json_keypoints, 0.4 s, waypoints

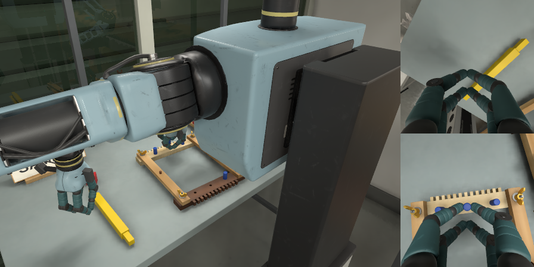R 505 -68 59, 43 -9 -90, -22 -98 0, 9, tips 19 -13 131, 19 13 131, -19 5 131, -19 -7 131. L 335 325 107, 0 -1 -100, 64 -77 1, 0, tips 19 6 131, 19 -7 131, -19 -7 130, -19 6 130. Base. Camera -270 458 641, 65 -56 -50, -65 -76 1
{"right": {"points": [454.1, -56.6, 167.0, 508.5, -53.5, 59.1, 502.0, -82.1, 59.0], "thumb": [18.6, -12.8, 130.9], "index": [18.6, 12.8, 131.2], "middle": [-18.6, 4.6, 130.9], "ring": [-18.6, -7.4, 130.6]}, "left": {"points": [334.6, 325.6, 226.9, 341.4, 317.2, 106.9, 328.6, 332.7, 106.8], "thumb": [19.0, 6.3, 130.6], "index": [18.6, -6.8, 130.6], "middle": [-18.6, -6.7, 130.4], "ring": [-18.6, 6.4, 130.4]}, "base": [0.0, 0.0, 0.000]}

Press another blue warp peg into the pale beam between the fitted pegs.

{"right": {"points": [460.4, -58.9, 161.7, 509.4, -59.5, 51.6, 505.0, -79.0, 51.6], "thumb": [18.6, -7.1, 129.3], "index": [18.6, 3.5, 128.2], "middle": [-18.6, -2.6, 127.7], "ring": [-18.6, -0.8, 127.6]}, "left": {"points": [334.6, 325.4, 226.9, 341.4, 317.1, 107.0, 328.6, 332.5, 106.9], "thumb": [19.0, 4.2, 129.4], "index": [18.6, -3.2, 129.2], "middle": [-18.6, -3.6, 128.9], "ring": [-18.6, 3.3, 129.0]}, "base": [0.0, 0.1, 0.000]}
